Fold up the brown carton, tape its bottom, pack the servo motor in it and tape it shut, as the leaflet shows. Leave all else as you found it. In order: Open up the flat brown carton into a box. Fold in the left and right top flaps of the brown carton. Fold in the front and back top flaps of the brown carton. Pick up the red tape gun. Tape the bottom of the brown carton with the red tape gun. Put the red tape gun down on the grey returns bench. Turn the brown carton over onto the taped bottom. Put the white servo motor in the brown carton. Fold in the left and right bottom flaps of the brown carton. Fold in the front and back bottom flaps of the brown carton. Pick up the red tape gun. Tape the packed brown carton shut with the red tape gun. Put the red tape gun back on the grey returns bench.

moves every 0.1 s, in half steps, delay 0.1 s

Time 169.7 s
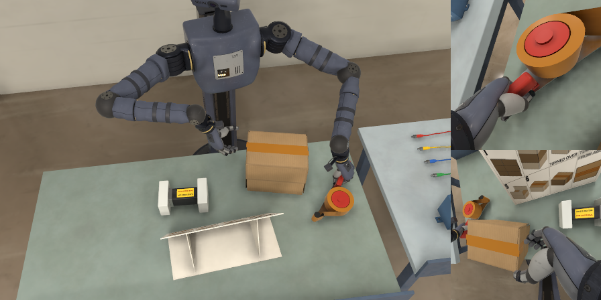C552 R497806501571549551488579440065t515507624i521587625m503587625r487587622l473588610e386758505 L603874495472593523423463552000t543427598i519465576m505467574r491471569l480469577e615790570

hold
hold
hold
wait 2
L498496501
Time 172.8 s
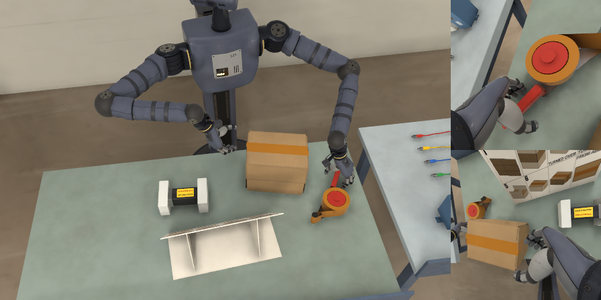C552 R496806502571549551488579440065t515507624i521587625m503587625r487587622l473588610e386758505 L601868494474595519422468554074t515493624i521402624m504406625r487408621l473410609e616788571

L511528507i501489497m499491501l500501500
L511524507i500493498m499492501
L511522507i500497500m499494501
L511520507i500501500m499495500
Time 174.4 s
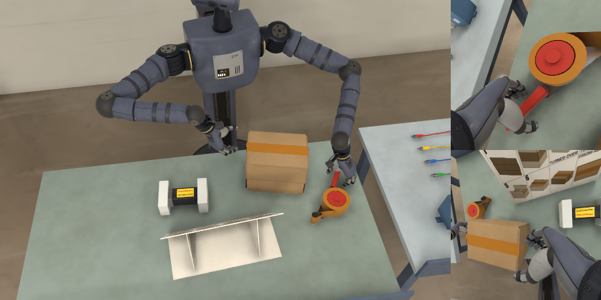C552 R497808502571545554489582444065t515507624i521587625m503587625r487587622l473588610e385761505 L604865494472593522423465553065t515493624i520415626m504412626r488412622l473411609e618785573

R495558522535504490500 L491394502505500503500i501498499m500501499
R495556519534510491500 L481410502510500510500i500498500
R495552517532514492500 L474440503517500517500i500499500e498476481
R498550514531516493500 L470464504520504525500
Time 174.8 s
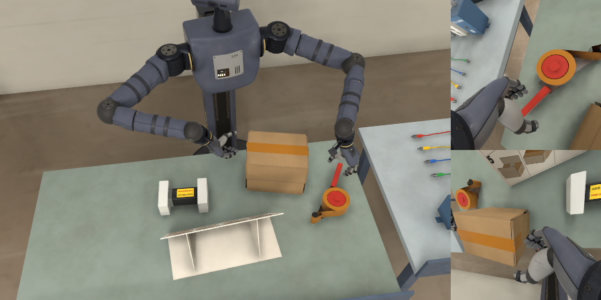C552 R496819507575527560494594465065t515507624i521587625m503587625r487588622l473588610e384769506 L601846495469592525424460552065t515493624i521414625m504413625r488412622l473411609e619780573

R502552512530518496500 L470474504521508529500
R509566508523516500500 L470480504518508532500
R520586502511508501500e529538485 L471480503516510533500
R520576499e530532483 L475482504514512533500
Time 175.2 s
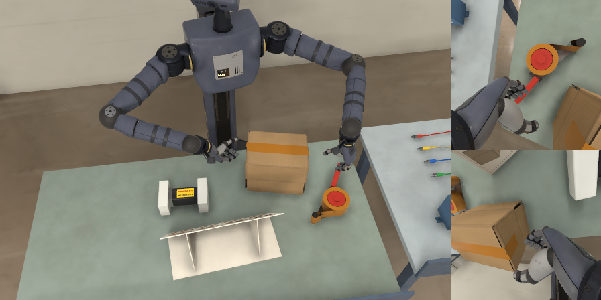C552 R497831509583512554494599487065t515507624i521587625m504587625r487588622l473588610e384777508 L594839496452579539437438547065t515493624i521413626m504413625r488412622l473411609e618778568

R510538500e515516493 L477484503509512534500
Re502500499 L478484505508512532500
L477482506506514533500
L478484505504516533500
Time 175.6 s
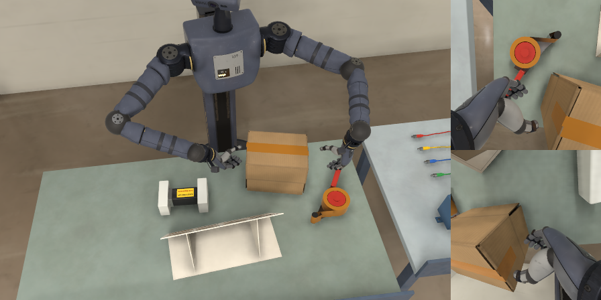C552 R500841509584511554494599489065t515507624i521587625m504587625r487588622l473588610e388782506 L588834497439561551460421546065t515493624i521413626m504413625r488412622l473411609e616780565

L481486502502516532500
R502500499 L483488501501514533500
L481492502499514534500
L477520503500512526500
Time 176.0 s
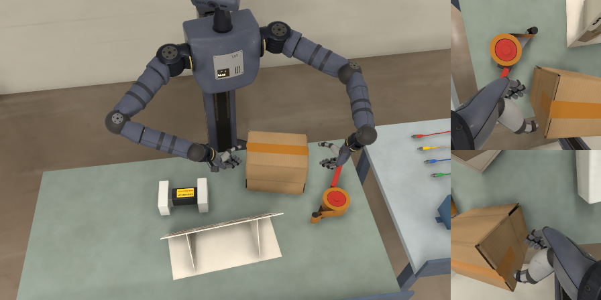C552 R500841509584511554494599488065t515507624i521587625m504587625r487588622l473588610e388781505 L583830498432543559487413548065t515493624i521413626m504413625r488412622l473411609e613783562

L473564504500508513500
L474570503499504506500
L488536502
hold
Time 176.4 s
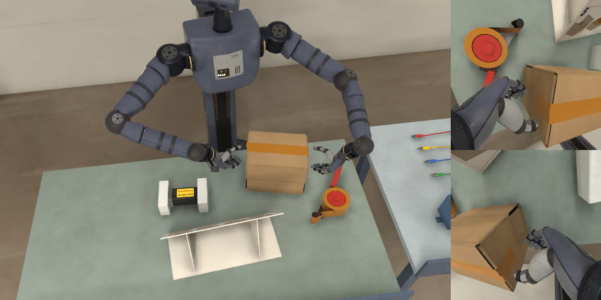C552 R500841509584511554494599488065t515507624i521587625m504587625r487588622l473588610e388781505 L577840499431534564502413548065t515493624i521413626m504413625r488412622l473411609e610790560

hold
hold
R509500498 L490500500
R519500498 L480500503e504496502
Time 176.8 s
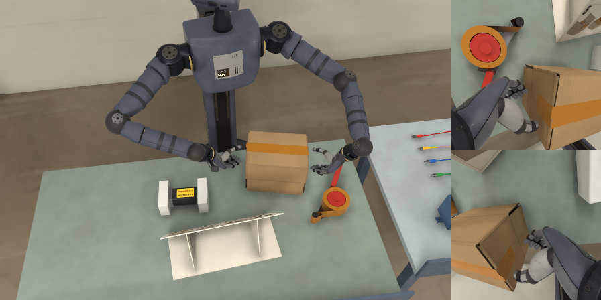C552 R500841509584511554494599488065t515507624i521587625m504587625r487588622l473588610e388781505 L577840499431534564502413549065t515493624i521413626m504413625r488412622l473411609e610790560

R522500498 L477500503
R522500498 L478500502
R514500499 L484500503
R507496499497500500500 L491498502497500500500
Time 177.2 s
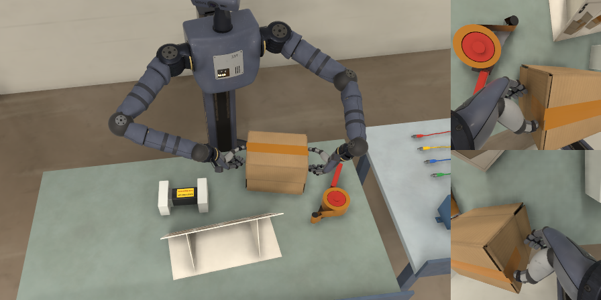C552 R504841508584511554494599488065t515507624i521587625m504587625r487588622l473588610e392782503 L573840500431534564501413549065t515493624i521413626m504413625r488412622l473411609e610790561

R503484495486498501500t502500500 L491486502486502501500
R501472489473492504500 L490472500473502501500i502500500
R500466487465490505500t503500500i502500501 L488466502464500500500
R500466487465490505500t504500500 L490468503463502502500
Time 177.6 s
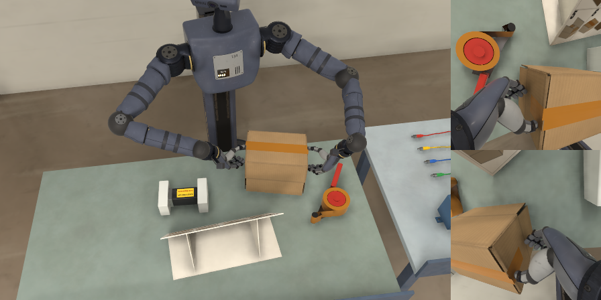C552 R504838507582519555493597478065t513507624i520587625m504587625r487588622l473588610e392779502 L572838499431542560501418558064t514492624i519413625m504413625r488412622l473411609e613789565

R501472482465490505500i503500500 L489474496464502500500i503501500
R501480476465490505500t505499500i503499500 L488482489463500499500t502501500
R501484473465488505500 L490488488463500499500
R501486476465488505500t505498501 L490490490463500499500t503501501
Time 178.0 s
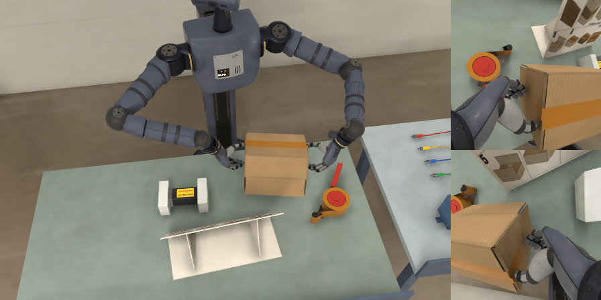C552 R502833502575539553491586450065t514508624i521588625m504587625r487588622l473588610e392770501 L571833497432559544499440580065t514493624i520412625m504413625r488412622l473411609e618787576

R502490486464490506500e508478494 L487494500465500498500i503502501
R500494497464492506500i502498500e508480494 L488496510465500498500e516492551
R501496502465490505500t505499500 L486500514465500498500i502502501
R500500503465490505500t503499500i501499500 L484504515463500496500t502502500i501501500
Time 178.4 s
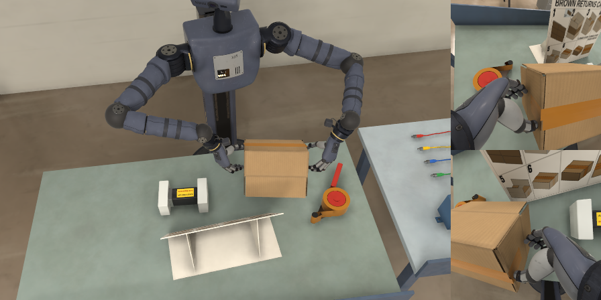C552 R501832499569556546491569428065t514506625i521587625m504587625r487588622l473588610e393766500 L570832497434571525497464593065t514493625i521413626m504413625r488412622l473411609e622786587

R498506501465492505500t501504500i500497500m501498500 L484510515463498496500t501496500i500503500m500502500
R500510503465492505500t501509500i500495500 L486512514463498496500t501489500i500506500m500503500
R500512503465492505500t501508500 L487514516465498495500t502484499i500508500m500504500
R498512504463492504500i501497501 L487516516465496495500t502488499
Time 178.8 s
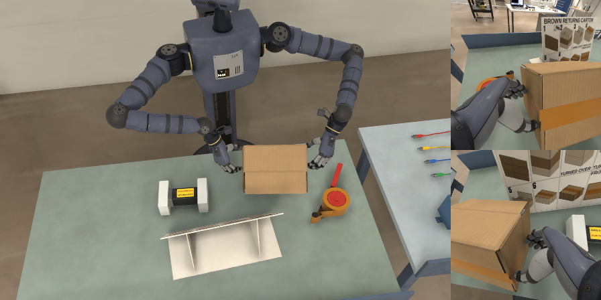C552 R500834499564568535493550414062t514509625i520586625m504586625r487588622l473588610e394768500 L569834498437577506495487599061t513490625i520414626m504415625r488412622l473411609e623785595

R497518503463492504500t501500500i501500500 L487522513464496493500t501497499i501503500m500500499
R499522498465492505500t501498500m500501500e513524494 L489526509464496493500t501504500i501499500m500498500
R499524498465494505500t501497500i501501500e516528495 L488526507467496494500t500507500i501497500
R499524498467494504500t501497500i501501500e512534498 L488526507469496494500t501508501i501496500m500498501
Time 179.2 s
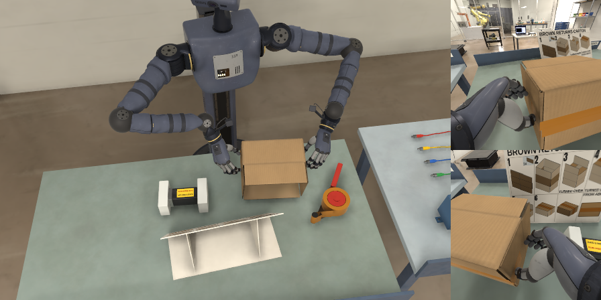C552 R499839498559579518497525403057t514513625i520585625m504585625r487588622l473588610e396773499 L567839500441579483491515599048t514481624i520419625m504416625r488412622l473411609e623785604

R499526498470494504500t501497500e510536500 L487526506469496494500t501507500
R499528498471496503500e514534499 L485530507472496494500i501497500m500499500
R499530498473496501500 L489532506473496496500t502504500i501497500
R500536497470496504500t501498500 L491538505471494495500
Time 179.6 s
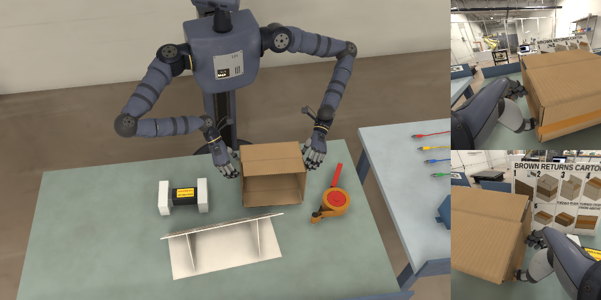C552 R498845496556583501499501400061t514510624i519586625m504586625r487588622l473588610e398780499 L565844501447576464489537592058t513488624i519417625m504414626r488412622l473411609e620795611

R497542497470496504500 L493542503472494494500t502502500i502499500
R487530497490496500500 L507530505492496499500
R476512496516498497500e468480511 L521512501515500503500t501501500m500499500
R477504493527502496500t501499500i500501500m500501500e468466508 L522500495529502507500t500502500i501500500
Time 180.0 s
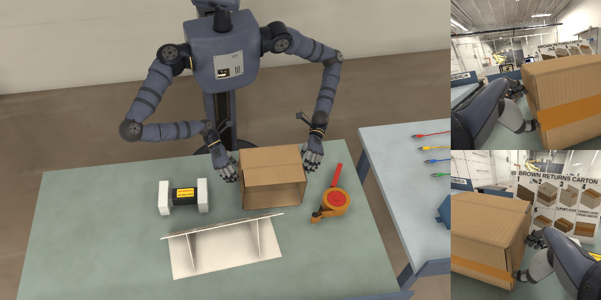C552 R496852495555583490502487401063t515508624i521586625m504586625r487588622l473588610e397785501 L566852501449571452486549586062t515491624i521414625m504414625r488412622l473411609e613806616

R488502494530502496500i500501500 L513498494533502509500
R493500495532500498500t500499500 L509500495535500508500e537428447
R495498497532500498500 L509500498535500508500e526438453
R495500497532502498500 L507500499535502508500e519446457
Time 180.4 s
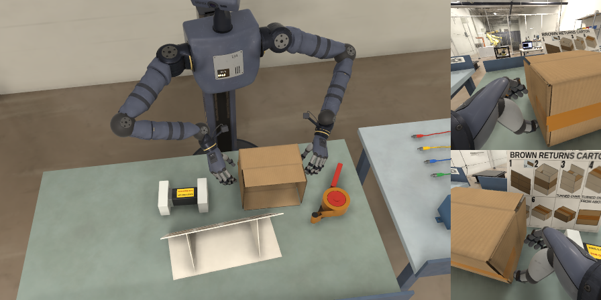C552 R493852494557582509501510401064t515507624i521587625m504587625r487588622l473588610e393778502 L569852501444578471484524596064t515493624i521414625m504413625r488412622l473411609e622791605

R496502495533502496500 L505498496534502511500
R495502494533500496500 L505498493534502511500
R495502494533500496500 L503500495536502510500
R496502495533502496500 L505500496536502510500
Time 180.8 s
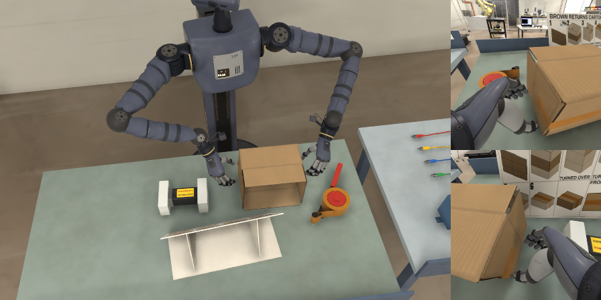C552 R492852494559576527501532405064t515507624i521587625m504587625r487588622l473588610e391774502 L570852501439578490485501599064t515493624i521414625m504413625r488412622l473411609e623786599

R496502498533502496500 L503498495536500510500
R496502495532500498500e509472492 L502498493536500510500
R498502494532502498500e509480492 L501500492536498510500
R499502493534504498500e511494494 L498502488535496508500
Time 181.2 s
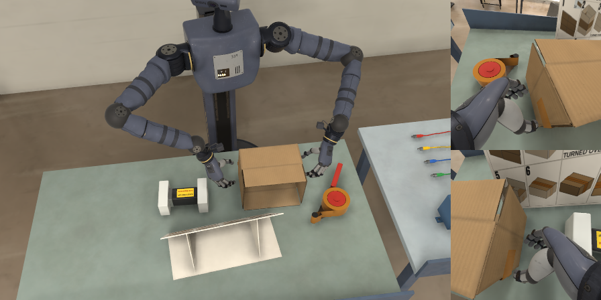C552 R492853494561566544501555416065t515507624i521587625m504587625r487588622l473588610e393767500 L570852501433573512487472595064t515493624i521414625m504413625r488412622l473411609e622787592

R501502492533504499500e507510497 L498502488536496507500
R504502492533506499500 L500502490536496507500
R502504493533506499500 L498504491535496505500
R502502493533504499500 L500502490535496505500
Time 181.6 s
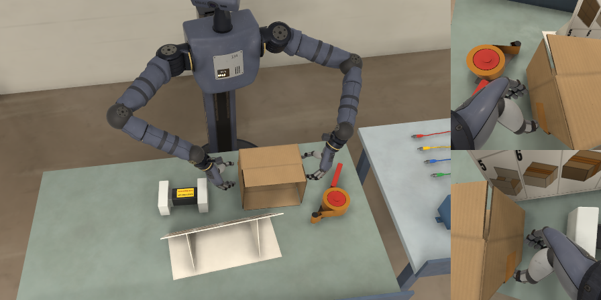C552 R492853492564552556499574433065t515507624i521587625m504587625r487588622l473588610e394768499 L570852499428563529486446583064t515493624i521414625m504413625r488412622l473411609e620789582

R502504493534504498500 L500502490535498508500
R502504493534506498500 L498504491535498508500
R502502493533506499500 L497504490536496507500
R504502492533506499500 L498504491536496507500
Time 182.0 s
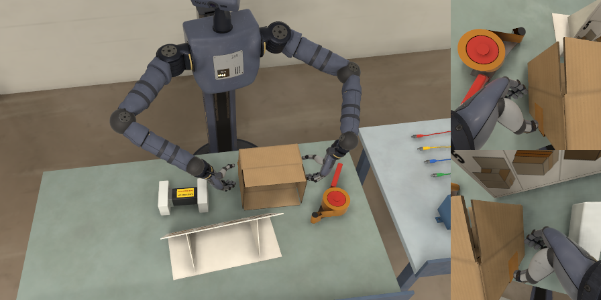C552 R493853491567536565498589454065t515507624i521587625m504587625r487588622l473588610e396775499 L570852498424549542488425565064t515493624i521414625m504413625r488412622l473411609e615791571

R504504492533506499500 L498504491535496508500
R502504493533504499500 L498504491535496508500
R502504493533504499500 L499504493535498505500
R502502496522504498500 L499502496524498504500
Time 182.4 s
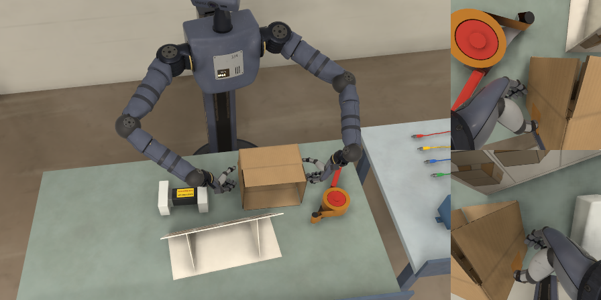C552 R494853489570518569497598478065t515507624i521587625m504587625r487588622l473588610e399781498 L569852496420531551491410542064t515493624i521414625m504413625r488412622l473411609e608793560

R500500500507502499500
hold
hold
hold
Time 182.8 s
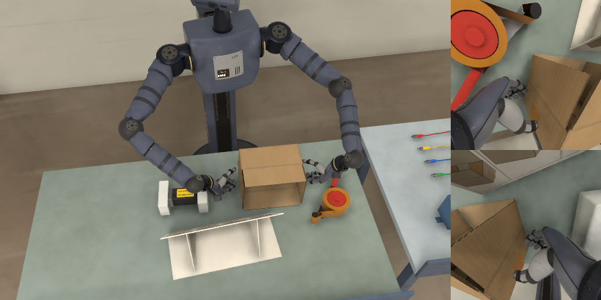C552 R494853489571511569497599488065t515507624i521587625m504587625r487588622l473588610e401784498 L569852495419524553493405532064t515493624i521414625m504413625r488412622l473411609e605794555

hold
R500502497
L500502500
hold
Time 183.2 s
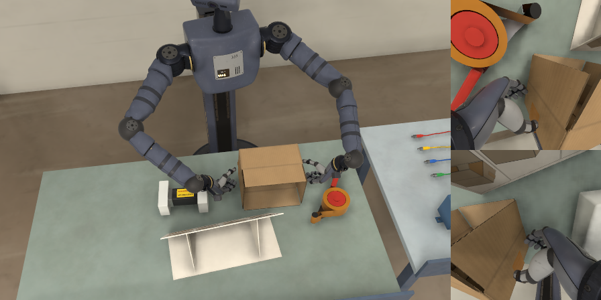C552 R494853489571511569497599488065t515507624i521587625m504587625r487588622l473588610e401784498 L569852495419524553493406532064t515493624i521414625m504413625r488412622l473411609e605794555

hold
hold
R511500504 L483500501
R519500508 L468500502e501496502
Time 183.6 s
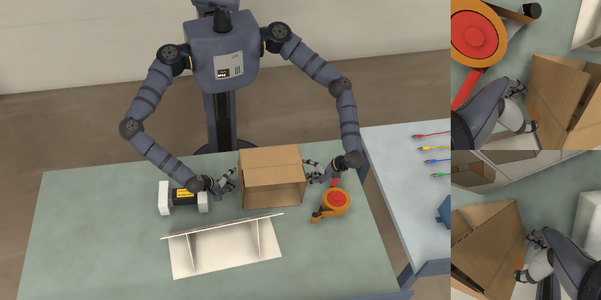C552 R495853489571511569497599488065t515507624i521587625m504587625r487588622l473588610e402784498 L567853495419524553493406532064t515493624i521414625m504413625r488412622l473411609e605794555

R515500506 L477500503
R508498501497500500500 L490498500497500500500
R509486505486498498500 L494488499486504498500i500499500
R511474507473496499500i502500501 L497474500473508496500t503499501
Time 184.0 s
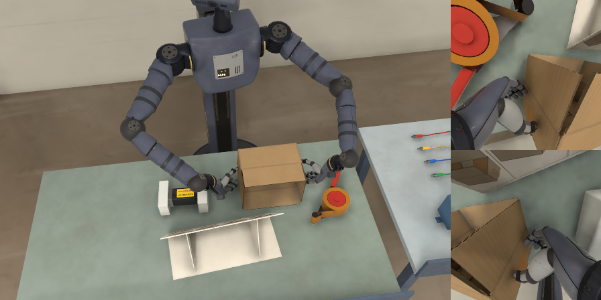C552 R496853490571513569496599485064t515507624i519587625m504587625r487588622l473588610e403783498 L565853496419526553492406534065t513494624i520414625m504413625r488412622l473411609e605793555

R512468508466496499500 L500468503467508494500t504499501
R510468510463496499500i503498501 L499468506465508495500
R510472510465496498500e489454499 L498474504465508495500t505500500
R510478510466496499500t502498500 L498482504465508495500
